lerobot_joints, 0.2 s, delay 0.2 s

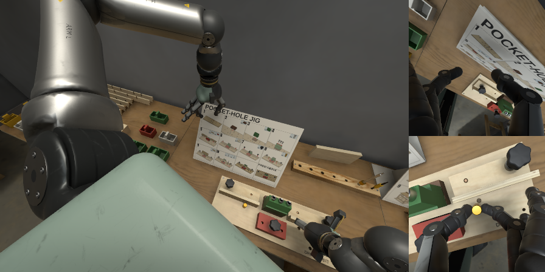R joints 90 42 -125 135 -56 -48 -104, 406 -171 97, 41 6 -91, 11 -99 -2, 11, tips 0 -15 145, 23 79 145, 0 13 147, -23 79 145. L joints 133 57 -134 117 -74 15 -73, 464 344 276, 1 0 -100, 80 -60 1, 44, tips 0 32 145, 23 -100 132, 0 -30 146, -23 -103 129. Torso joints 851. Base. Head 42 53. Camera 110 51 729, 45 40 -80, 67 -75 0
{"right_j1.pos": 89.9, "right_j2.pos": 42.4, "right_j3.pos": -124.7, "right_j4.pos": 134.6, "right_j5.pos": -56.2, "right_j6.pos": -47.6, "right_j7.pos": -103.8, "right_grip.pos": 9, "right_thumb_x.pos": 0.0, "right_thumb_y.pos": -15.5, "right_thumb_z.pos": 144.8, "right_index_x.pos": 23.0, "right_index_y.pos": 78.8, "right_index_z.pos": 145.0, "right_middle_x.pos": 0.0, "right_middle_y.pos": 13.5, "right_middle_z.pos": 146.6, "right_ring_x.pos": -23.0, "right_ring_y.pos": 78.7, "right_ring_z.pos": 145.0, "left_j1.pos": 132.7, "left_j2.pos": 57.4, "left_j3.pos": -134.2, "left_j4.pos": 117.0, "left_j5.pos": -73.8, "left_j6.pos": 15.4, "left_j7.pos": -73.2, "left_grip.pos": 35, "left_thumb_x.pos": 0.0, "left_thumb_y.pos": 32.0, "left_thumb_z.pos": 144.7, "left_index_x.pos": 23.0, "left_index_y.pos": -99.6, "left_index_z.pos": 131.9, "left_middle_x.pos": 0.0, "left_middle_y.pos": -30.2, "left_middle_z.pos": 146.3, "left_ring_x.pos": -23.0, "left_ring_y.pos": -103.0, "left_ring_z.pos": 128.7, "t1.pos": 850.6, "forward.pos": 0.0, "left.pos": 0.0, "turn_left.pos": 0.0, "pan.pos": 41.7, "tilt.pos": 52.6}

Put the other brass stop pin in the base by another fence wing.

{"right_j1.pos": 84.3, "right_j2.pos": 45.1, "right_j3.pos": -124.9, "right_j4.pos": 131.2, "right_j5.pos": -46.9, "right_j6.pos": -50.7, "right_j7.pos": -118.9, "right_grip.pos": 0, "right_thumb_x.pos": 0.0, "right_thumb_y.pos": -8.9, "right_thumb_z.pos": 142.1, "right_index_x.pos": 23.0, "right_index_y.pos": 79.5, "right_index_z.pos": 144.6, "right_middle_x.pos": 0.0, "right_middle_y.pos": 2.5, "right_middle_z.pos": 142.5, "right_ring_x.pos": -23.0, "right_ring_y.pos": 79.5, "right_ring_z.pos": 144.6, "left_j1.pos": 132.5, "left_j2.pos": 57.5, "left_j3.pos": -134.3, "left_j4.pos": 117.1, "left_j5.pos": -73.7, "left_j6.pos": 15.2, "left_j7.pos": -73.2, "left_grip.pos": 36, "left_thumb_x.pos": 0.0, "left_thumb_y.pos": 32.1, "left_thumb_z.pos": 144.7, "left_index_x.pos": 23.0, "left_index_y.pos": -103.2, "left_index_z.pos": 128.4, "left_middle_x.pos": 0.0, "left_middle_y.pos": -30.3, "left_middle_z.pos": 146.4, "left_ring_x.pos": -23.0, "left_ring_y.pos": -103.4, "left_ring_z.pos": 128.1, "t1.pos": 852.2, "forward.pos": 0.0, "left.pos": -0.1, "turn_left.pos": 0.0, "pan.pos": 41.6, "tilt.pos": 52.6}
